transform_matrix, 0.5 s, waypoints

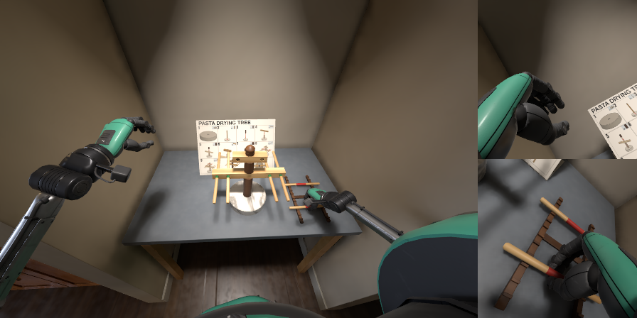R 399 -437 22, 0 0 -100, 98 -21 0, 7, tips 15 35 124, 24 57 126, 7 58 125, -9 40 61, -21 40 55. L 547 134 402, 68 -39 -63, -60 19 -77, 20, tips 15 -30 125, 21 -64 125, 4 -64 125, -12 -65 122, -28 -67 109. Base. Head -15 40. Camera 93 -21 672, 72 -19 -67, -25 -97 1
right matrix: 0.208 0.978 -0.003 0.399 0.978 -0.208 0.003 -0.437 0.002 -0.004 -1.000 0.022; gripper: 0.007; thumb: 0.015 0.035 0.124; index: 0.024 0.057 0.126; middle: 0.007 0.058 0.125; ring: -0.009 0.040 0.061; little: -0.021 0.040 0.055
left matrix: -0.420 -0.605 0.676 0.547 -0.902 0.193 -0.387 0.134 0.103 -0.772 -0.627 0.402; gripper: 0.020; thumb: 0.015 -0.030 0.125; index: 0.021 -0.064 0.125; middle: 0.004 -0.064 0.125; ring: -0.012 -0.065 0.122; little: -0.028 -0.067 0.109
base: 0.000 0.000 0.000
head: -0.256 0.706

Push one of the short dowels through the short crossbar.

right matrix: 0.156 0.987 -0.042 0.402 0.988 -0.156 -0.004 -0.438 -0.010 -0.041 -0.999 0.051; gripper: 0.000; thumb: 0.017 0.047 0.120; index: 0.022 0.051 0.123; middle: 0.006 0.053 0.123; ring: -0.009 0.041 0.057; little: -0.021 0.040 0.053
left thumb: 0.015 -0.029 0.125; index: 0.021 -0.065 0.126; little: -0.027 -0.068 0.109
